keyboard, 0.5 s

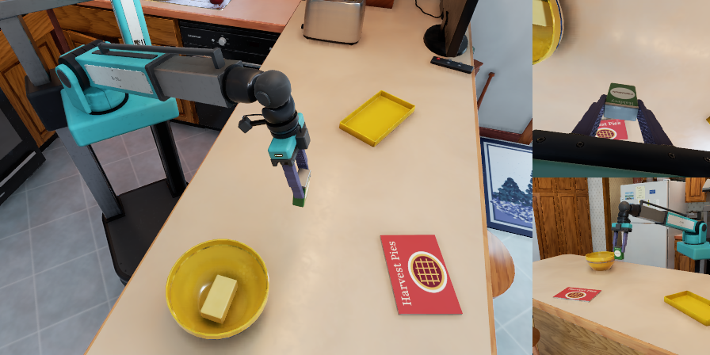R 76 685 594, 26 96 -8, 30 0 95, 57. Camera 877, -1 74 67, 100 2 0

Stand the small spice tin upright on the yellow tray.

> d68 f2 w101 q1 x3
